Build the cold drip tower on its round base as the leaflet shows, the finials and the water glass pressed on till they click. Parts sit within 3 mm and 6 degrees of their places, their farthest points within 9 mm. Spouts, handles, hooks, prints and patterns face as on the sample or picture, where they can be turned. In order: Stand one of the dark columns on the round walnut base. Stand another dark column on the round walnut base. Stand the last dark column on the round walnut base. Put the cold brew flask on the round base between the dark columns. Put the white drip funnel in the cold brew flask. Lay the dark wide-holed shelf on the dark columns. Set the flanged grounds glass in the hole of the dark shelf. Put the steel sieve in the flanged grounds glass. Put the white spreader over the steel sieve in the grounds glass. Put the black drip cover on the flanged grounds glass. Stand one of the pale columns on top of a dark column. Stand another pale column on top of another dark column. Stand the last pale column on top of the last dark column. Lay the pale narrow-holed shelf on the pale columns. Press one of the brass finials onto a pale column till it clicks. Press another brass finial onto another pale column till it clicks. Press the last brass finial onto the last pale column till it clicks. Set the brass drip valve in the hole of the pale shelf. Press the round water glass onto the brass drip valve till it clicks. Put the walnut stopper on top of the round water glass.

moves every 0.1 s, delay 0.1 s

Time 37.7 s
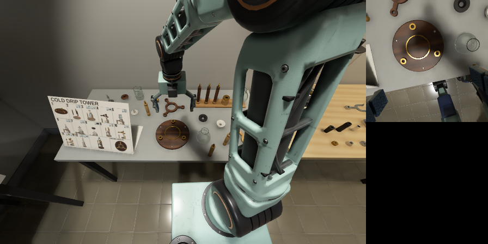C555 R486623350499600500600501503138e517503285

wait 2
R500501500e499497503
Re498493505
Re497490507
Re497489509
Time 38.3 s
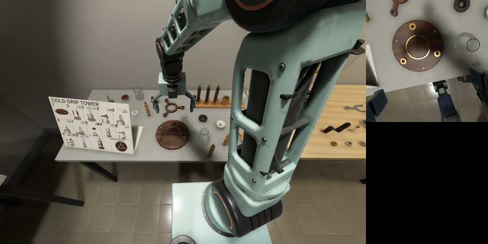C555 R486625350499600500600501503138e517503286

Re496487510
Re495486511
Re495486511
Re495487511
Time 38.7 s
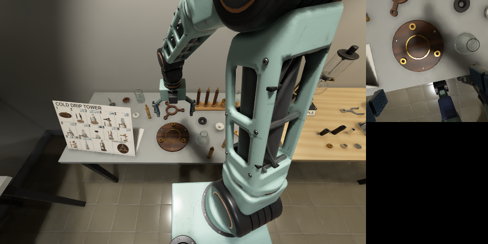C555 R486633350500600500600500503138e515505290

Re496487511
Re496489510
Re497491508
R500499500e497493506
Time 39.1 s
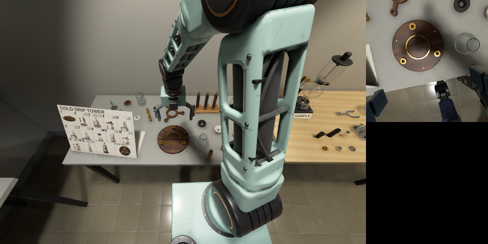C555 R486641350500600500600500503138e513507295

Re498495503
hold
hold
hold
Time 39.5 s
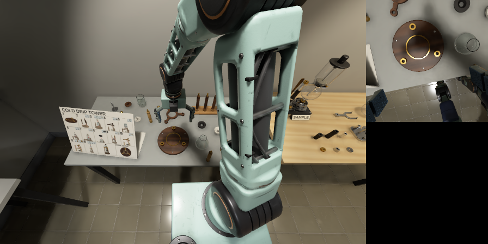C555 R486644350500600500600500503138e512508297

hold
R504501508500497500460
R508503517500494500460
R513506529500491500460
R518507538500488500460
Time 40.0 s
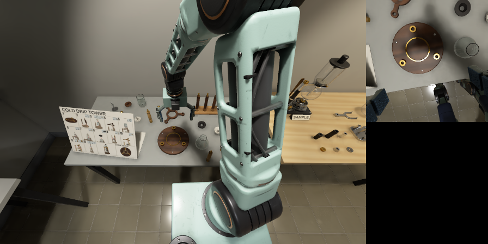C555 R488644354500600500600500507130e513509299

R521508543500486500460
R521509543500486500460
R521509544500485500460
R521508544501485500460
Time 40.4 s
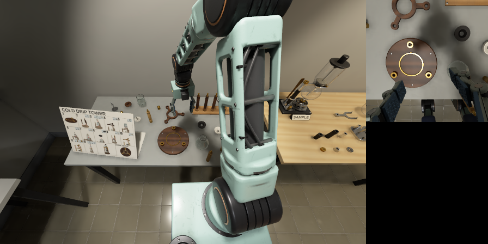C555 R496648372499600499596501527074e517517312

R521508544501485500468
R521509544501486500500
R521509545501486500500
R521509545501485500500
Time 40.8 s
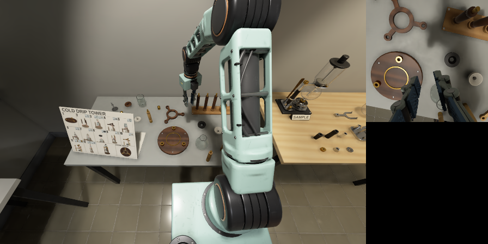C555 R506652391500600499588501548028e523527324

R522509544501485500500
R521508543501486500500
R520508542501486500500
R519508541501487499500
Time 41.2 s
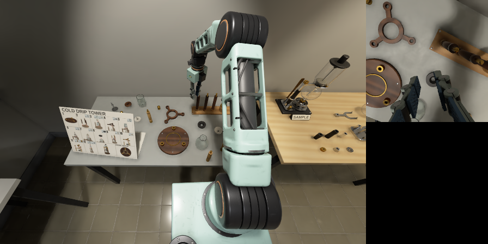C555 R515656411499600499574501567028e529542336

R514506531501490500500
R510504522501493500500
R506502512
R501500504501499500500
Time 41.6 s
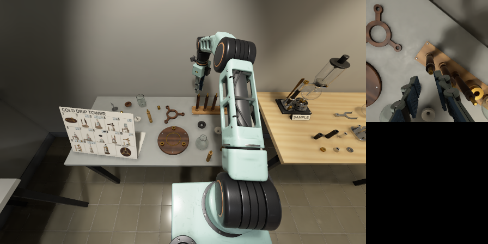C555 R522659424500600499563501578028e531558343

hold
hold
R500508500
R500516501
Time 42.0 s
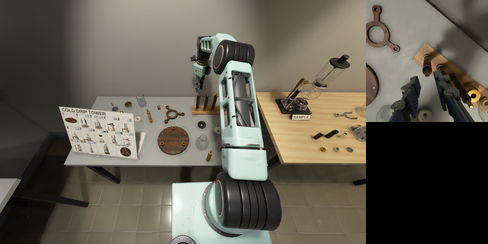C555 R522659426500600500562501579028e531559343

R499521501501500500500
R499521500
R500517499
R501513500
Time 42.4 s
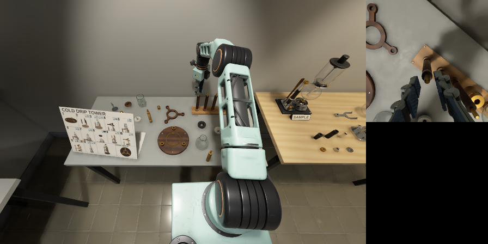C555 R522667426500600500562500579028e531562345

R500507501
R500502500
hold
R500500500500500500472
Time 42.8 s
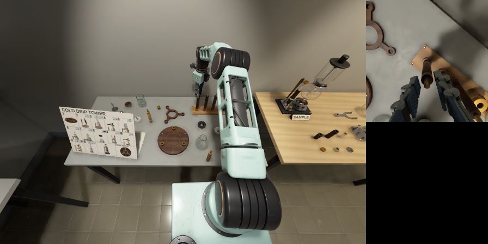C555 R522670426500600501562500579028e531564345

R500500500
hold
hold
hold
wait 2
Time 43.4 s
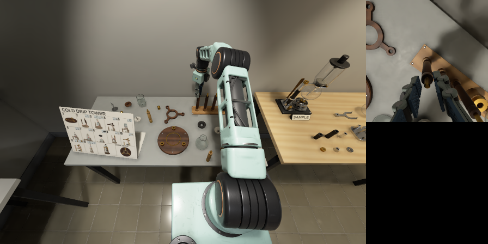C555 R522670426500600501562500579019e531564345

hold
hold
hold
R500498500
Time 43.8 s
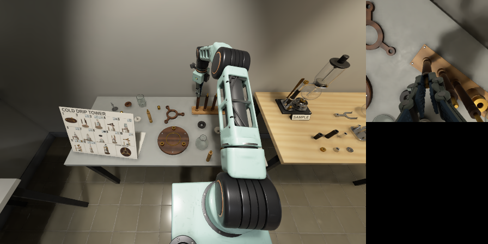C555 R522670426500600501562500579009e531564345

R500490500
R499480498
R491474489
R482474478
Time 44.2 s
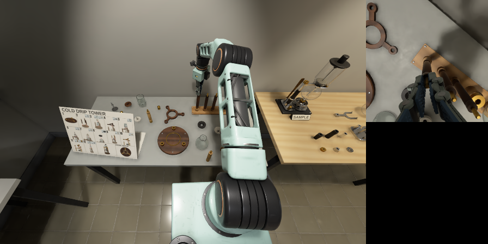C555 R522665425500600501562500579008e531561344

R473484467
R468494461
R466500458
R467501458
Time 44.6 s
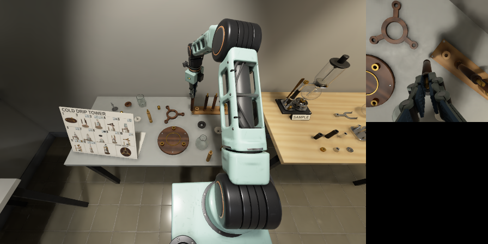C555 R509659410500600501562499579008e527544337

R466501458
R465501458499500500500
R466502458
R466502458
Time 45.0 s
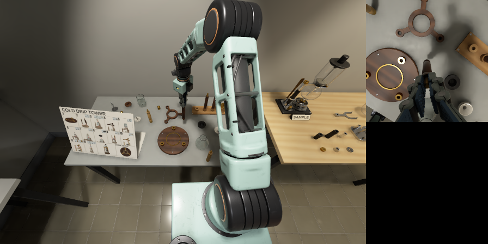C555 R494659391500600501562499578008e520533329

R466501459
R465501458
R465502457
R467503459
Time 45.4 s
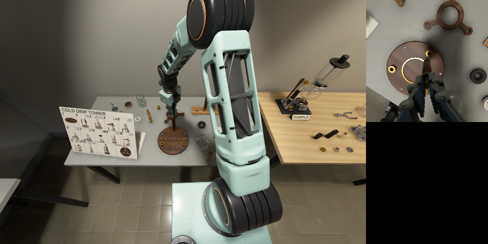C555 R479660373500600501562499578008e511526321

R467504460
R468504462
R475504470
R484504479
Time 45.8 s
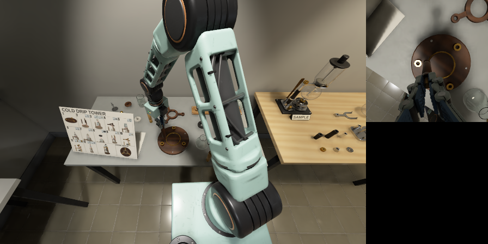C555 R465662355500600501562499578008e502523314

R492502489
hold
hold
hold
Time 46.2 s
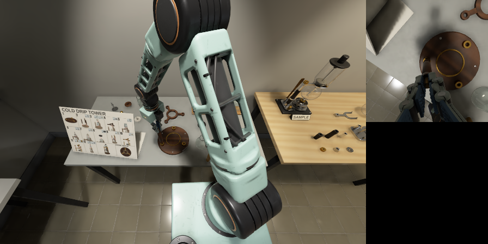C555 R462663351500600500562500578008e499522312

R499505500
R498510500
R499512501
R500512501
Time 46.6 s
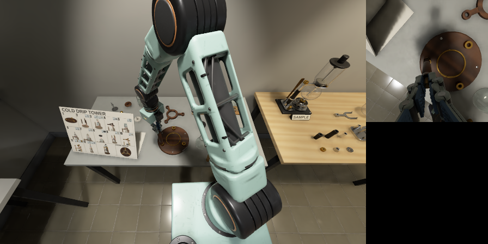C555 R461666351500600500562500578008e498524313

R501512500
R502514498
R502512498
R502508499
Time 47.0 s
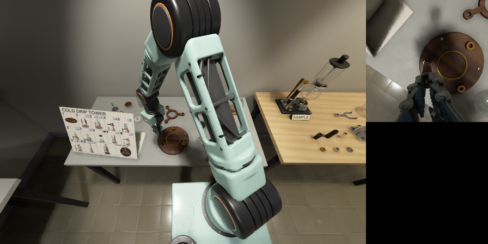C555 R461669352500600501562500578009e496526316

hold
hold
R502504498
R502501498500500499513
R501500499
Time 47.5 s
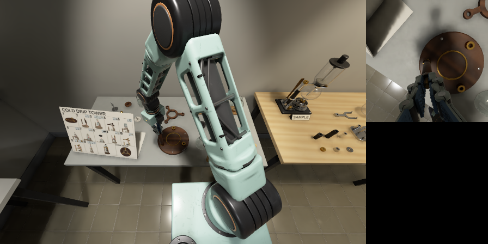C555 R462669351500600500562500578008e497526315

hold
hold
R500497500
R500485500
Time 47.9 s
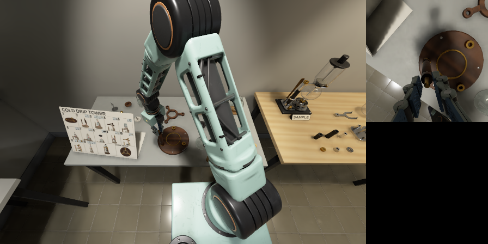C555 R462669351500600501562499578022e496526315

R502472501
R513469511
R524474523500500500506
R533485532
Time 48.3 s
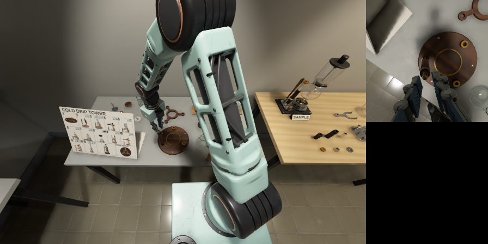C555 R464659353500600501562499579022e501520311

R536495536499500500500
R537502536
R537503537
R538503537
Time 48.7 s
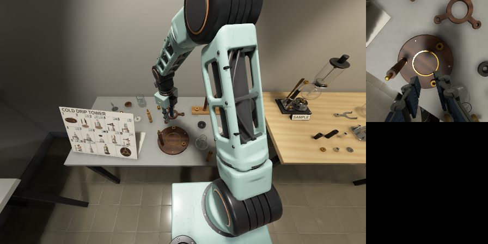C555 R479655368500600500562500578028e511521316

R538502537
R537502537
R537502537
R537503536
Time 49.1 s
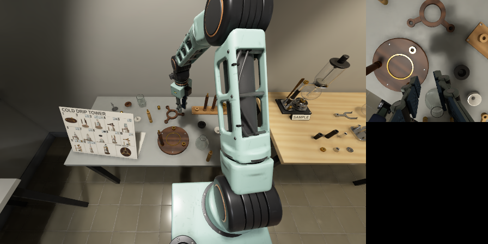C555 R496656384500600500562500579028e520527324

R538503537
R538503537
R538502537
R537502537
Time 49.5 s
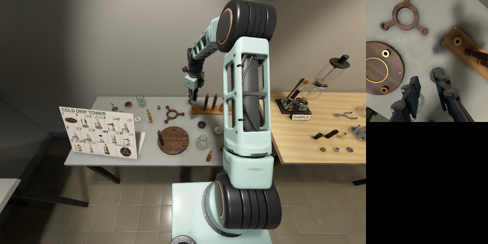C555 R513657400500600500562500579028e528535331

R537502537500500500500
R536503536
R534503534
R526502526
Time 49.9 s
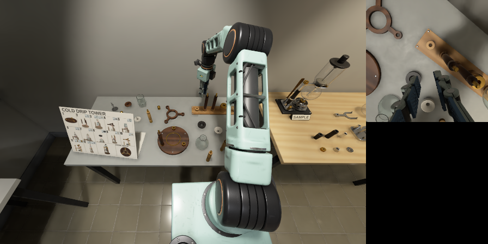C555 R529658417500600499562501579028e536548339

R519501519
R509500510
hold
hold
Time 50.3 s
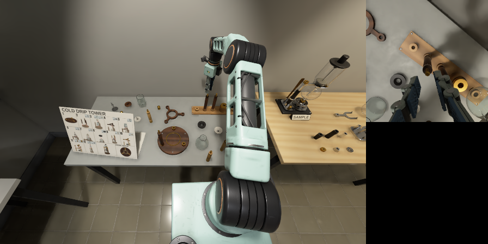C555 R538659425500600499562501579028e539558343

R500500500
R500501500
R499507501
R498514502
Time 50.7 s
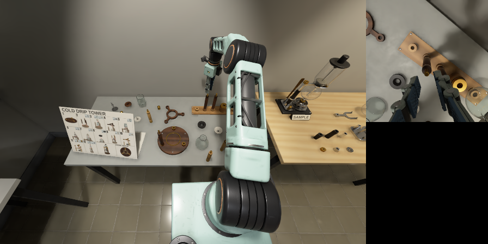C555 R538659425500600500562500579028e539558343

R499520502
R500521501
R500518501
R500512501
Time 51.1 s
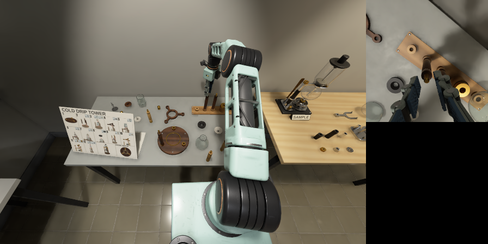C555 R538667426500600499562500579028e538563344

R500507500
hold
hold
R499500500501500500472
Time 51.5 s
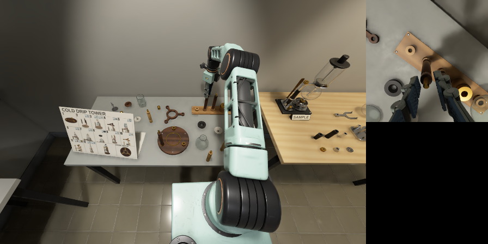C555 R538671426500600500562500579028e538566345

hold
hold
hold
hold
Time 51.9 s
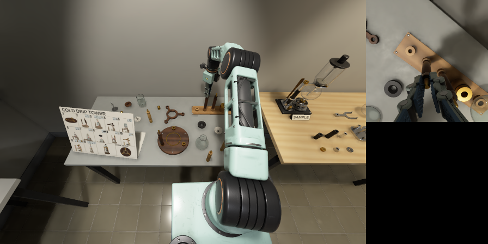C555 R537670426500600501562499579009e538565345

hold
R500498500
R500489500
R499480497
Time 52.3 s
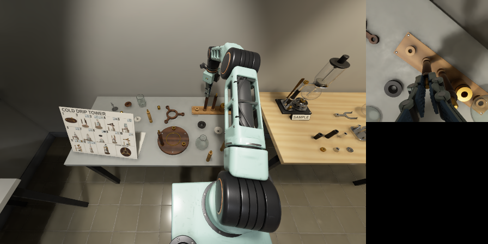C555 R537670426500600501562500579008e538565345

R494474487
R487475475
R480484462
R475495454
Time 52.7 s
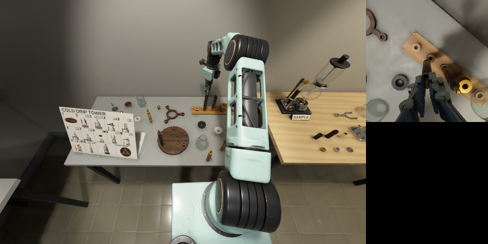C555 R535661420500600501562499579008e538552340

R474500452
R474502452
R474503451
R474503452
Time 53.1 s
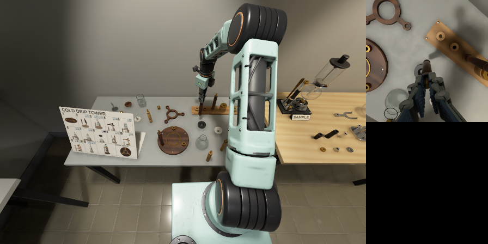C555 R523659400500600502562499578008e533534330

R474502452
R474502452
R474503451
R474503452
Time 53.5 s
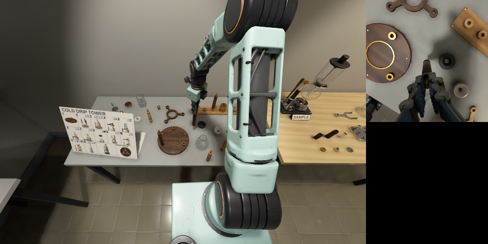C555 R511660378500600501562499578008e527524321

R474503453
R476504456
R481504465
R487503476
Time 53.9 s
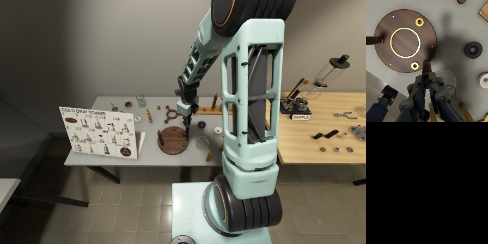C555 R500662358500600501562499578008e519517313

R493502488
hold
R500500500
hold
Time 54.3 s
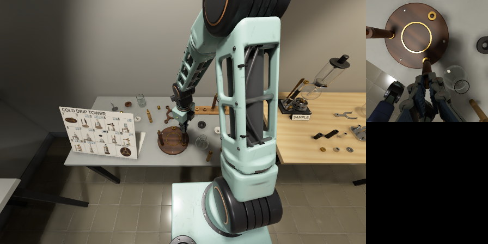C555 R497663351500600501562499578008e517516312

hold
R499505500
R498509500
R498511500
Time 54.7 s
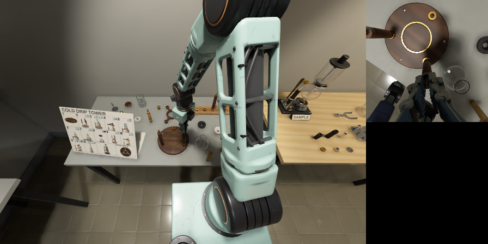C555 R496664351500600500562500578008e516517312

R499512500
R501513499
R501513499
R501511499
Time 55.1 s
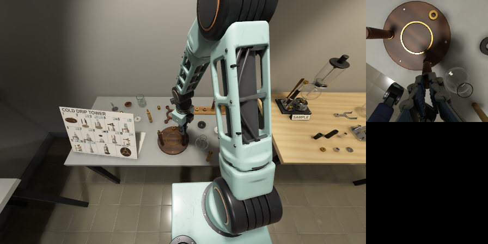C555 R496668351500600501562499578008e515519315

hold
hold
R501503499
R501499499499501500513
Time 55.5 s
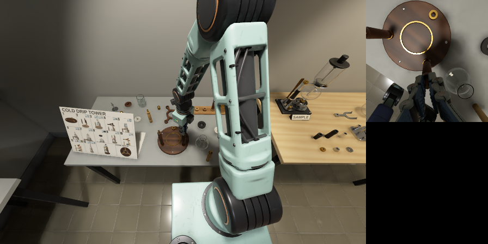C555 R496669351500600501562500578008e515520316

hold
R500499500
hold
R500499500
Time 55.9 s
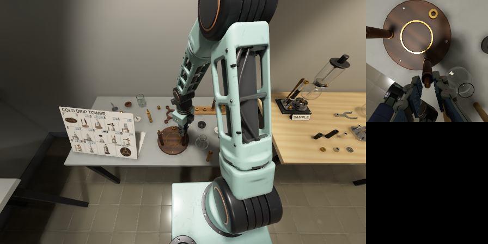C555 R496668351500600500563500578022e515520316

R500494500
R500489500
R500483500
R502477502
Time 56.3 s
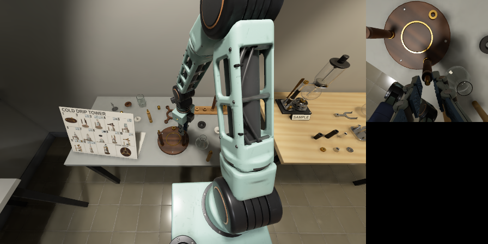C555 R496665351500600500563500578022e516518314

R511475514
R520477527500499500506
R527488537
R530497540
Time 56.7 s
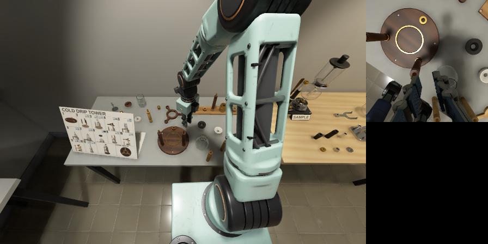C555 R502655359500600500562500578028e521514309

R531502541
R531503541
R531503541
R531503542
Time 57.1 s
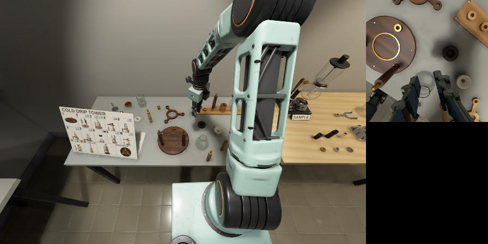C555 R516656377500600500562501579028e529520317

R530503541
R530503540
R531502541
R531502541500500500500
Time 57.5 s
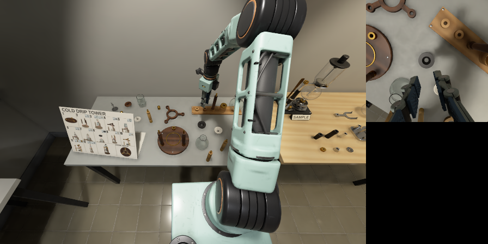C555 R530657395500600499562501579028e536530326

R531503542
R530503541
R530502541
R529502539
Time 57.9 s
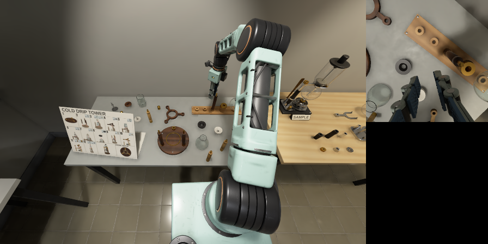C555 R544658413499600499562502579028e543544335

R523502531
R514501521
R507500511
R502500504
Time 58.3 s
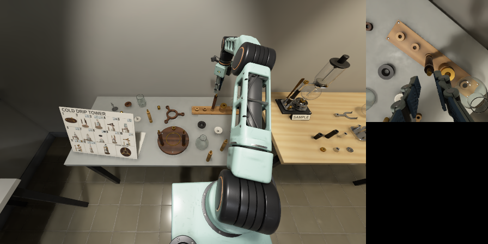C555 R552659425499600499562502579028e546560342

hold
hold
R499508501
R499516501
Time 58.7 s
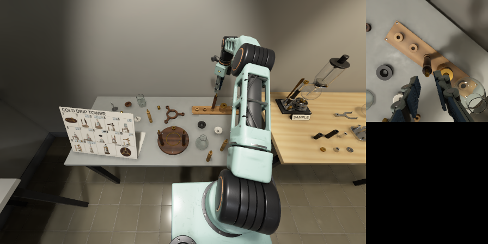C555 R553659425499600500562501579028e546561342

R499521500
R500521500501500499500
R500517500
R500513500
